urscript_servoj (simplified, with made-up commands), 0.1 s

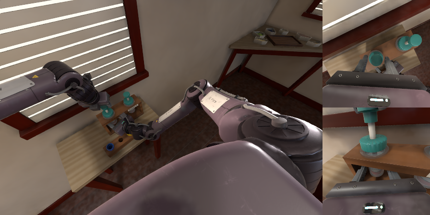R joints 60 26 -121 82 40 -32 -105, 588 -2 73, 85 42 -31, 45 -89 0, 58. L joints 97 16 -106 82 -61 -7 -47, 598 3 205, 34 -14 -93, -39 -92 0, 50. Torso joints 804. Base. Camera 121 -40 706, 50 -32 -80, -53 -85 0
right: servoj([1.0418, 0.4575, -2.1148, 1.4379, 0.6897, -0.5602, -1.8292])
right: rq_move(120)
left: servoj([1.6896, 0.2813, -1.8510, 1.4323, -1.0625, -0.1207, -0.8203])
left: rq_move(139)
set_torso([0.804])
set_base([0.000, 0.000, 0.0000])

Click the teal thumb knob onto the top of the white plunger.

right: servoj([1.0495, 0.5347, -2.1541, 1.5776, 0.7760, -0.5910, -1.9158])
left: servoj([1.7438, 0.3345, -1.8138, 1.5237, -1.1223, -0.1060, -0.7819])
set_base([0.000, 0.000, -0.0001])
